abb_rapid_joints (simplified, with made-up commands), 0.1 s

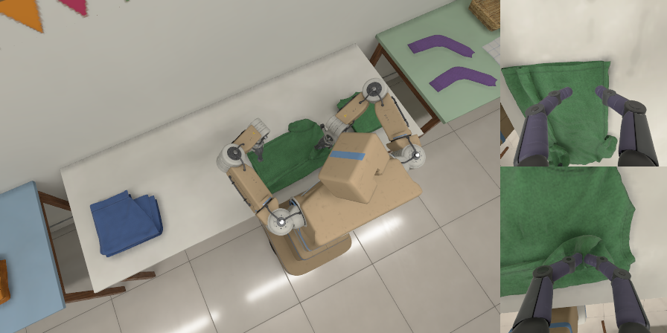R joints 104 9 -125 121 -59 -12 -65, 316 -156 61, 13 -3 -99, -15 -99 1, 0, tips 0 -8 144, 0 7 144. L joints 103 17 -116 91 -68 11 -16, 416 181 102, 0 0 -100, 100 0 0, 35, tips 0 26 146, 0 -25 146. Torso joints 499. Base. Camera -81 423 1512, 30 -12 -94, -43 -90 -2
T_ROB_R: MoveAbsJ [103.8,9.2,-124.9,120.6,-59.5,-11.9,-65.0], v10, fine, tool0;
T_ROB_R: g_MoveTo 0.0;
T_ROB_R: Set_thumb [0.0,-8.5,143.8];
T_ROB_R: Set_index [0.0,7.4,143.8];
T_ROB_L: MoveAbsJ [102.9,16.9,-115.8,90.9,-67.6,10.5,-16.3], v10, fine, tool0;
T_ROB_L: g_MoveTo 35.2;
T_ROB_L: Set_thumb [0.0,26.5,146.2];
T_ROB_L: Set_index [0.0,-25.3,146.4];
Set_torso [499.0];
Set_base [0.0,0.0,0.0];

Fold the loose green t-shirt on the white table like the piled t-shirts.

T_ROB_R: MoveAbsJ [104.4,12.4,-124.0,114.5,-57.6,-2.0,-75.1], v300, fine, tool0;
T_ROB_R: Set_thumb [0.0,10.4,132.9];
T_ROB_R: Set_index [0.0,-20.6,126.8];
T_ROB_L: g_MoveTo 35.5;
T_ROB_L: Set_thumb [0.0,26.5,146.5];
T_ROB_L: Set_index [0.0,-25.5,146.4];
Set_base [0.2,0.0,0.0];
